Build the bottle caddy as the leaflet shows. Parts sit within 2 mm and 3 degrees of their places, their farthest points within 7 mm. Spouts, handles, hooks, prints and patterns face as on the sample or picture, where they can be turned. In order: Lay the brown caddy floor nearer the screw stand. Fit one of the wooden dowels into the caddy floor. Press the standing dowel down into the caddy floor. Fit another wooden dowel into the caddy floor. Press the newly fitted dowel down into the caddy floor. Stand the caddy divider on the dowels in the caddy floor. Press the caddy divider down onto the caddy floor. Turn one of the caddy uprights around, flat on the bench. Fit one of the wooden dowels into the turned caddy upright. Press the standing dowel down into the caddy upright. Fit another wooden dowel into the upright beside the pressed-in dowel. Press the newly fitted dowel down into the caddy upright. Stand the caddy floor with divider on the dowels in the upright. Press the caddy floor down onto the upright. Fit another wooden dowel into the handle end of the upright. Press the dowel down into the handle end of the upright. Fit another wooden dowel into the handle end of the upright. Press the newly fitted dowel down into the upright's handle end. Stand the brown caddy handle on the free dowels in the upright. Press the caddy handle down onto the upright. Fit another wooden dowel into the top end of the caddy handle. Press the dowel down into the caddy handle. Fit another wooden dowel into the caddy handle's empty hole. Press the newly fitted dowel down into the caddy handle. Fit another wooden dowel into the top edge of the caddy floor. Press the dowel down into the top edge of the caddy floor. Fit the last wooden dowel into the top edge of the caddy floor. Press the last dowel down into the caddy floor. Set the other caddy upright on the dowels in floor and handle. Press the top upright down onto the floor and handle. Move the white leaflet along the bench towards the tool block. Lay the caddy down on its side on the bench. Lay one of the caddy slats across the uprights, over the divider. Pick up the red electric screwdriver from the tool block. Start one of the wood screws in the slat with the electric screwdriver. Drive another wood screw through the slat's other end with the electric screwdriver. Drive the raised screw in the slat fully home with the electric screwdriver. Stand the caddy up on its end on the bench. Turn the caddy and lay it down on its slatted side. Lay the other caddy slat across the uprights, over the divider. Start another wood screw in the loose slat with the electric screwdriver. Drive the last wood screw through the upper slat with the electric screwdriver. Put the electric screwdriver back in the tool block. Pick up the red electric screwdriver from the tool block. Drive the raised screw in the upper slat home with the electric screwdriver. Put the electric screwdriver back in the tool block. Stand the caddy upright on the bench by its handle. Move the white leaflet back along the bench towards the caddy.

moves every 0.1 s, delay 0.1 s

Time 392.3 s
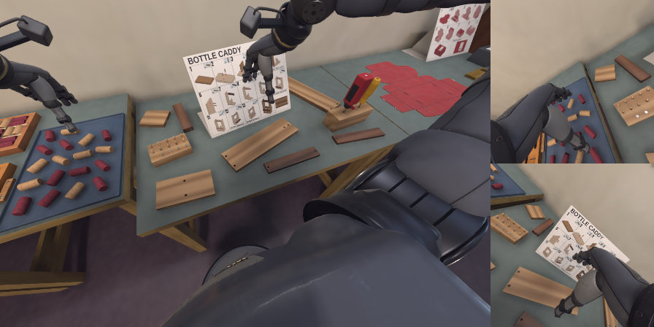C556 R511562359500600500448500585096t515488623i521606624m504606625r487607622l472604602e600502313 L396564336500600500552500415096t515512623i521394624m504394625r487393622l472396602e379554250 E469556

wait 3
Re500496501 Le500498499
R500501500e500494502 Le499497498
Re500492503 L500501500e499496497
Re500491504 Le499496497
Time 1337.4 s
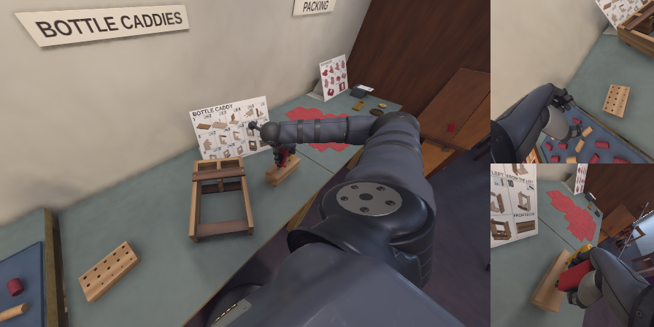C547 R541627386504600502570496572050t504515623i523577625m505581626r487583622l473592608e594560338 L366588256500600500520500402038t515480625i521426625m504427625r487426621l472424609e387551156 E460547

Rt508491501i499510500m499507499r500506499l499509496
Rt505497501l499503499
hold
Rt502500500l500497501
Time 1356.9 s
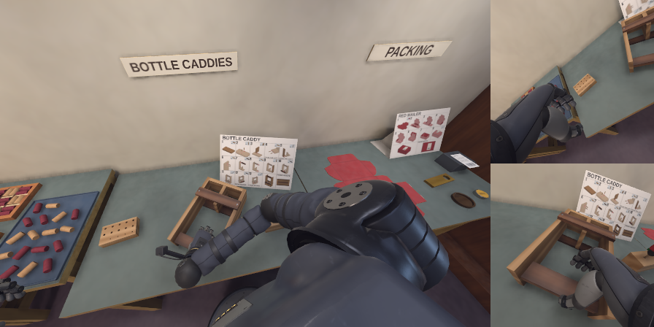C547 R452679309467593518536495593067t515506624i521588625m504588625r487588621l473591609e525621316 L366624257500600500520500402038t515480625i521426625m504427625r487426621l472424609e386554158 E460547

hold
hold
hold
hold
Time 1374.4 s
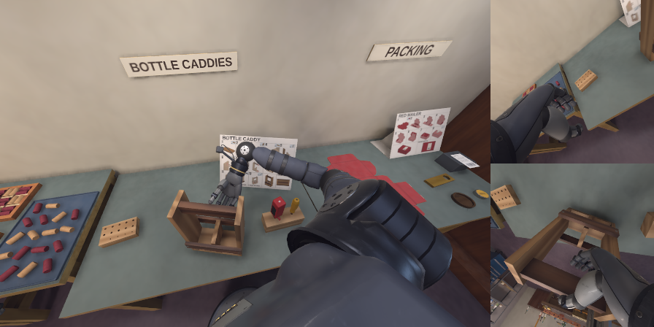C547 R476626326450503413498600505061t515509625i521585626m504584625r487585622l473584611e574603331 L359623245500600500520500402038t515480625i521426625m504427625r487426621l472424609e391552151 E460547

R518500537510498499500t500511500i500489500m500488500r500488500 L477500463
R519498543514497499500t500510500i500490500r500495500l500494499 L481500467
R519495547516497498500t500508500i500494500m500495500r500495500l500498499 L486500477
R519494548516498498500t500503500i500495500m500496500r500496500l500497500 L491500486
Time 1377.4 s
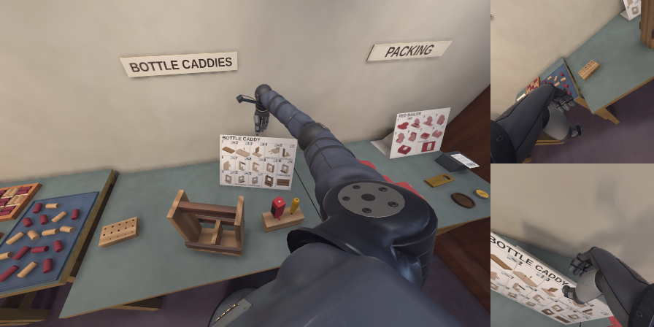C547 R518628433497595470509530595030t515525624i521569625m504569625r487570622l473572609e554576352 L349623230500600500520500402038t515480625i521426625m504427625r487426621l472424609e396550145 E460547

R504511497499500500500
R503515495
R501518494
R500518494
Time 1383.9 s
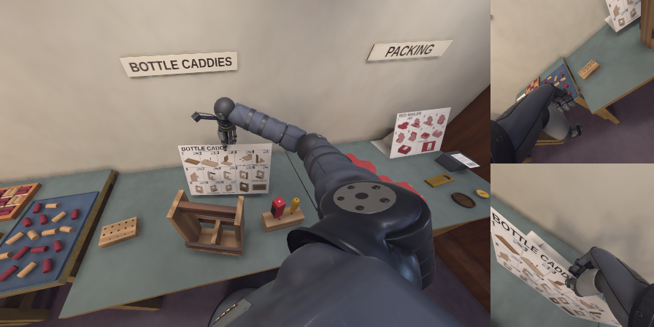C547 R475621391503597475485525596000t515540624i521553625m504552625r488550622l472552609e550584349 L349623230500600500520500402038t515480625i521426625m504427625r487426621l472424609e396550145 E460547

R461498480500493501500
R461496481500494500500
R461495481500494500500
R461494481500493501500
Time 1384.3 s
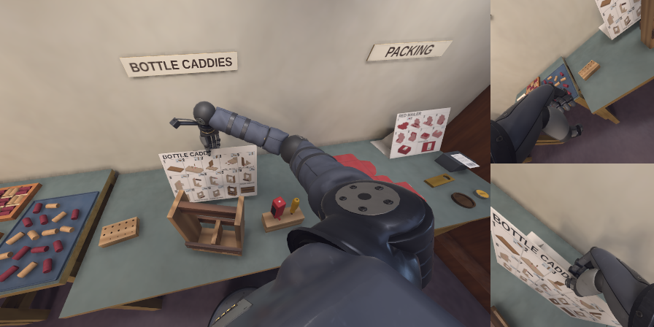C547 R458620383505597476475525594000t515540624i521553625m504552625r488550622l472552609e536586349 L349623230500600500520500402038t515480625i521426625m504427625r487426621l472424609e396550145 E460547

R462495481500493501500
R463496482500493500500
R468500484500493500500
R474502487500494501500
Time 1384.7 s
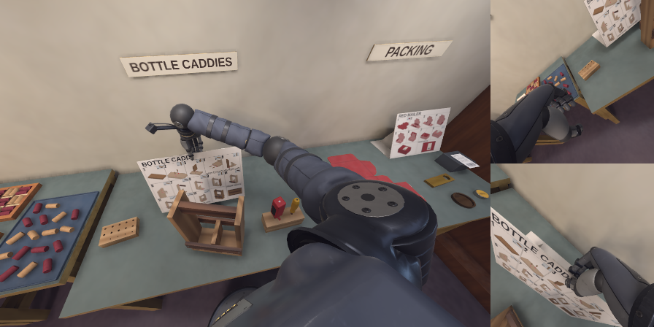C547 R442619375508597476465525590000t515540624i521553625m504552625r488550622l472552609e523585347 L349624230500600500520500402038t515480625i521426625m504427625r487426621l472424609e396550145 E460547

R483504491500495501500
R491504495500497500500
R497502498
hold
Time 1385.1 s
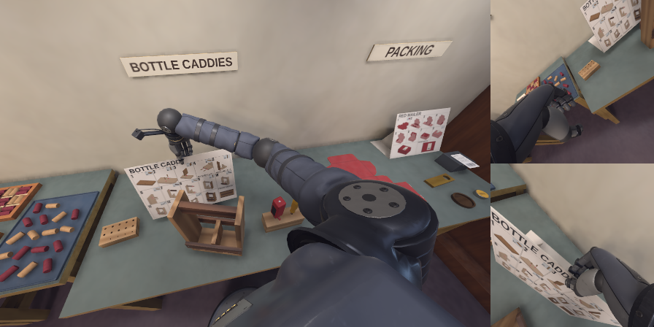C547 R435621372509597477460525588000t515540624i521553625m504552625r488551622l472552609e519586346 L349624230500600500520500402038t515480625i521426625m504427625r487426621l472424609e396551145 E460547

hold
hold
hold
R501501500e502498502
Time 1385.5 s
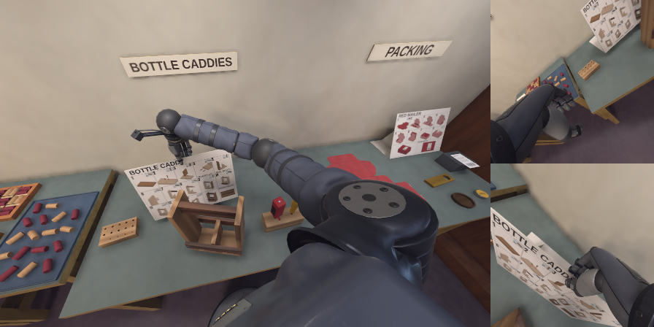C547 R435621372509597477460525588000t515540624i521553625m504552625r488550622l472552609e519586346 L349624230500600500520500402038t515480625i521426625m504427625r487426621l472424609e396551145 E460547

R501503501
R500506502
R500510502
R500513502
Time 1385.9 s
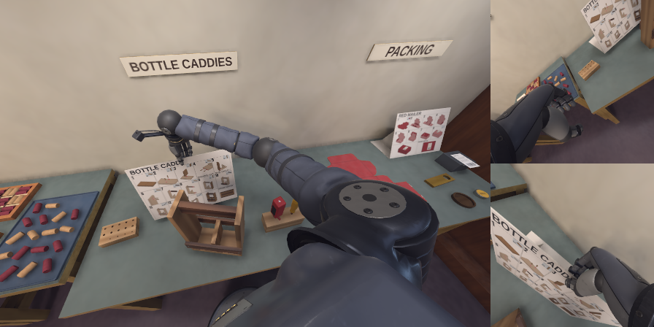C547 R435623373509597477460525588000t515540624i521553625m504552625r488550622l472552609e519586346 L349623230500600500520500402038t515480625i521426625m504427625r487426621l472424609e396550145 E460547

R500514503500500499500
R499512506
R497510509499500500500t499518493l500499500
R496507512499500500500
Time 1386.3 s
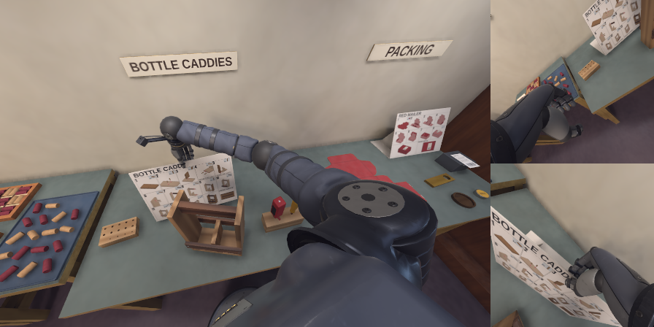C547 R435629375510597476460525588000t515540624i521553625m504552625r488550622l472552609e518587345 L349623230500600500520500402038t515480625i521426625m504427625r487426621l472424609e396550145 E460547

R495505515498500500500
R494504516498500499500
R495505516498500499500
R495505515
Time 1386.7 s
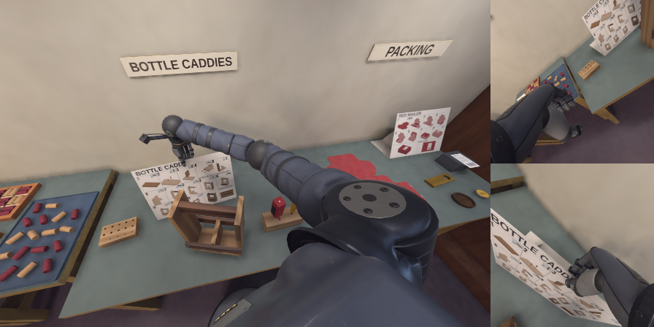C547 R433632381511596473460529587000t515540624i520553625m504552625r487551622l472551609e513585344 L349623230500600500520500402038t515480625i521426625m504427625r487426621l472424609e396550145 E460547

R495506515499500500500
R495507515498500499500
R495507515498500499500
R495507513
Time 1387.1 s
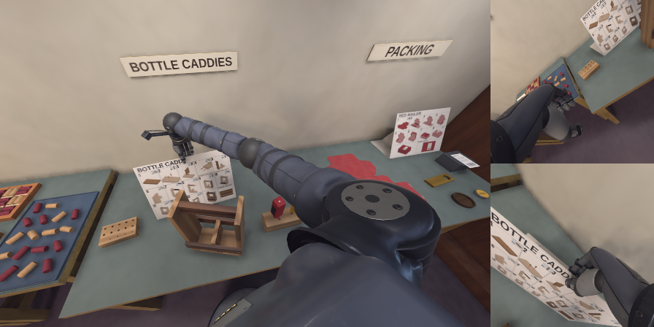C547 R430635388511595471460531586000t515540624i520553625m504552625r487551622l472551609e505581342 L349623230500600500520500402038t515480625i521426625m504427625r487426621l472424609e396550145 E460547

R496507511499500500500
R498505508
R499502504
R500501502
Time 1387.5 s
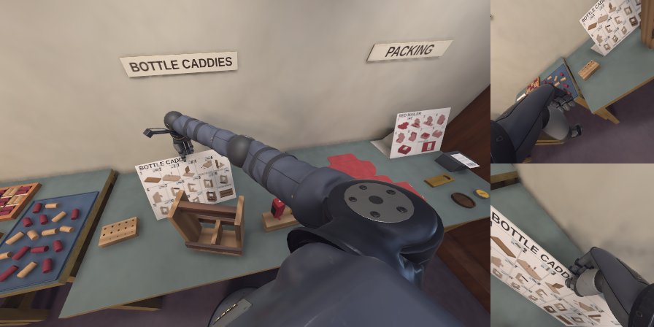C547 R429637392512594469460533586000t515540624i520553625m504552625r487551622l472552609e500578340 L349623230500600500520500402038t515480625i521426625m504427625r487426621l472424609e396550145 E460547

hold
hold
hold
R500500499t500509497i500495498m500499500r500498499
Rt500499500i500499500m500499500r500499500
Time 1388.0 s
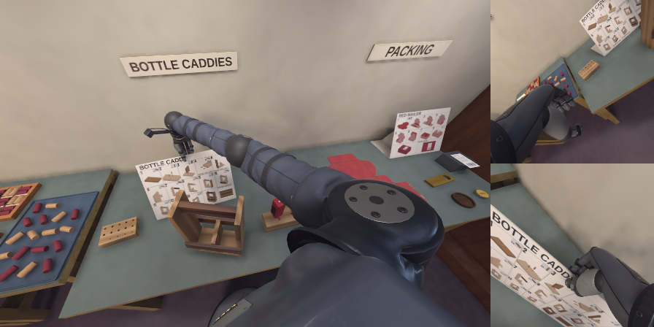C547 R429637392511595469460533586000t515540624i521553625m504553625r487551622l472552609e499578340 L349623230500600500520500402038t515480625i521426625m504427625r487426621l472424609e396550145 E460547

Rt500498500i500501500m500501500r500502500l500502500
Rt500497500i500503500m500503500r500503500l500503500
Rt500497500i500504500m500505500r500505500l500505500
Rt500493500i500509500m500509500r501508499l500508500
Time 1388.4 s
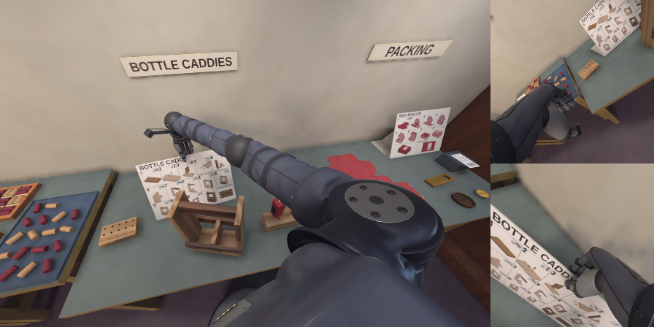C547 R429638392511595469460533586005t515536624i521557626m504556626r487554622l472555609e499578340 L349623230500600500520500402038t515480625i521426625m504427625r487426621l472424609e396550145 E460547

Rt500488500i500515499m500512499r501511500l500515500
Ri500515499m500511500r501508499l500514500
Ri500508499r500510500l500510500
Ri500501500
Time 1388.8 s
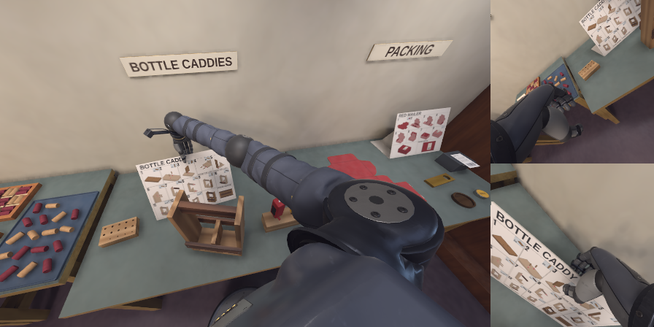C547 R429637392511595469460533586030t515525624i521573625m504568625r488565621l472570609e499578340 L349623230500600500520500402038t515480625i521426625m504427625r487426621l472424609e396550145 E460547

Ri500497500r499504500
hold
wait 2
R500497501
R499494502
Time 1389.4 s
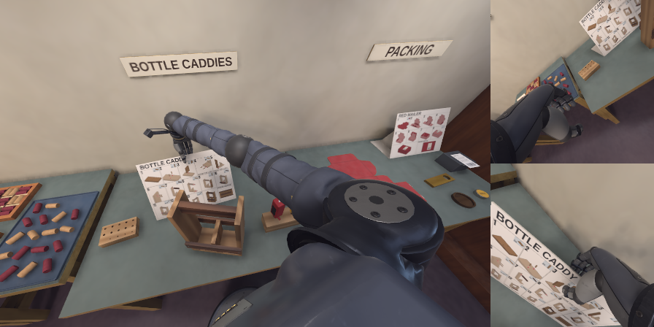C547 R429637392511595469460533586030t515524624i521570625m504569626r487570621l472571609e499578340 L349623230500600500520500402038t515480625i521426625m504427625r487426621l472424609e396550145 E460547

R498488504
R498483506
R498476506
R500471506501499500500
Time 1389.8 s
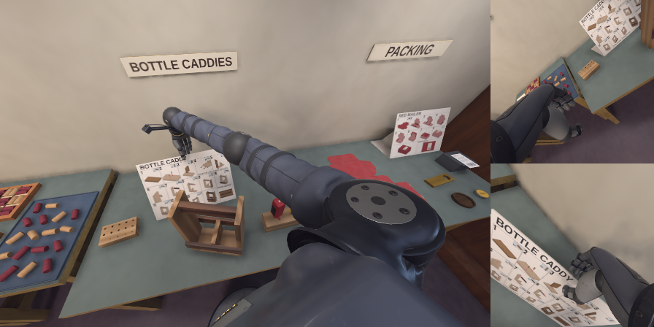C547 R428632394511595469460533586030t515524624i521570625m504569626r487569621l472571609e497573340 L349623230500600500520500402038t515480625i521426625m504427625r487426621l472424609e396550145 E460547

R504465504502498501500
R510460500502497502500
R517458494503497502500e536499519
R524458488504496502500e543502519
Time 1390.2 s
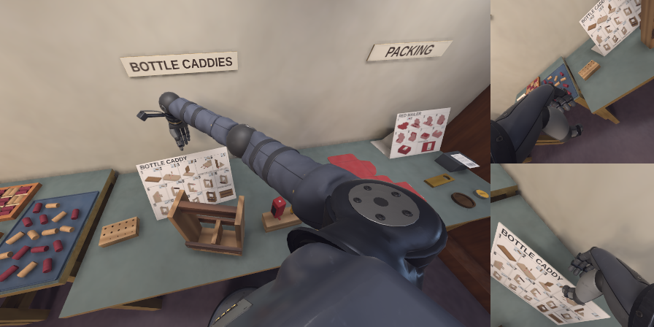C547 R430616395510596473457529585030t515524624i521570625m504569626r487569621l472571609e507571346 L349623230500600500520500402038t515480625i521426625m504427625r487426621l472424609e396550145 E460547

R531462482505494503500
R535468478505493504500
R540474476505493504500
R543480475506492504500
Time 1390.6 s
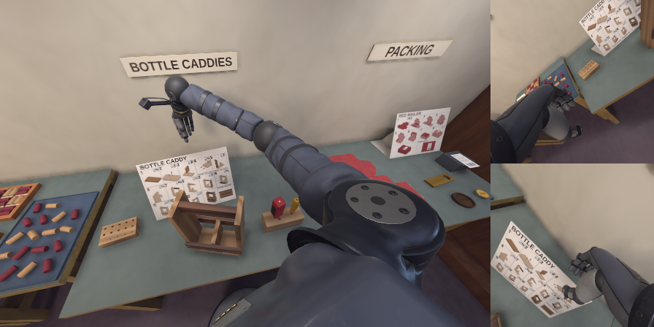C547 R443601387507598482449519584030t515524624i521570625m504569626r487569621l472571609e528575352 L349623230500600500520500402038t515480625i521426625m504427625r487426621l472424609e396550145 E460547

R545485474507492504500
R545489474508492504500
R542492476507493504500e554500496
R536494480506495503500
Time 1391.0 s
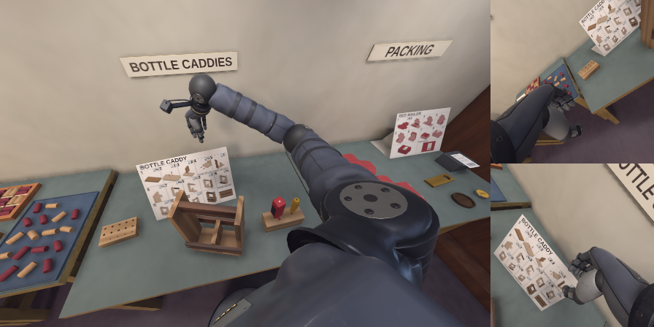C547 R462595377503600494439506579030t515524624i521570625m504569626r487569621l472571609e552578352 L349623230500600500520500402038t515480625i521426625m504427625r487426621l472424609e396550145 E460547

R525496486504497502500
R515499491502498501500
R506500496
hold
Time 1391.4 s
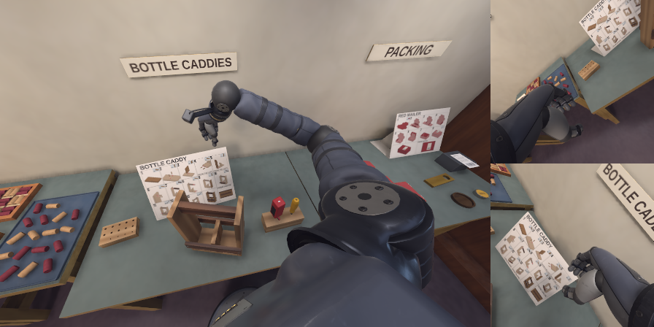C547 R471593372500600500435499576030t515524624i521570625m504569626r487569621l472571609e562577350 L349624230500600500520500402038t515480625i521426625m504427625r487426621l472424609e396551145 E460547

hold
hold
hold
hold
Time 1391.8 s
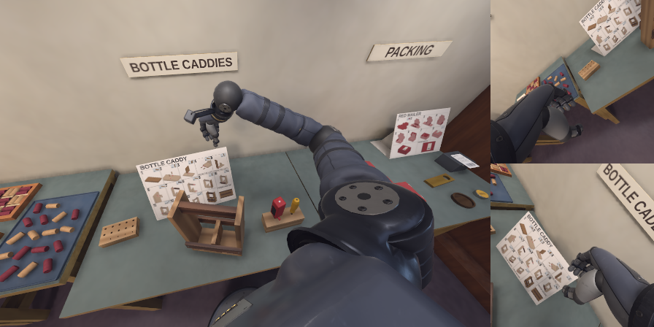C547 R472594372500600500435500576030t515524624i521570625m504569626r487569621l472571609e562577350 L349624230500600500520500402038t515480625i521426625m504427625r487426621l472424609e396551145 E460547

hold
hold
hold
hold
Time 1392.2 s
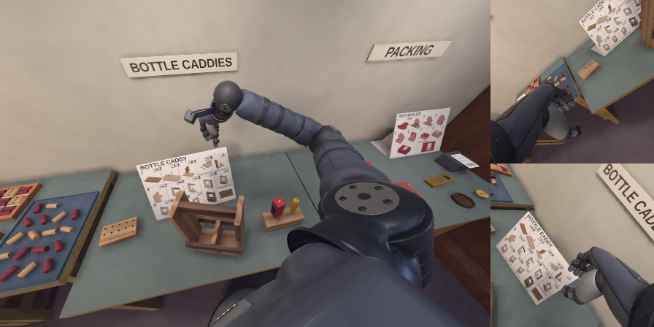C547 R472594372500600500435500576030t515524624i521570625m504569626r487569621l472571609e562577350 L349624230500600500520500402038t515480625i521426625m504427625r487426621l472424609e396551145 E460547

hold
hold
hold
hold
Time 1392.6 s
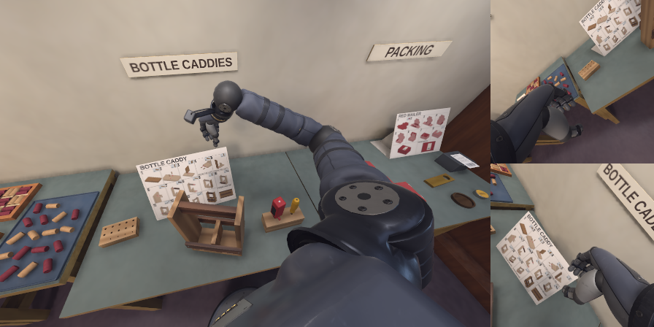C547 R472594372500600500435500576030t515524624i521570625m504569626r487569621l472571609e562577350 L349624230500600500520500402038t515480625i521426625m504427625r487426621l472424609e396551145 E460547

done
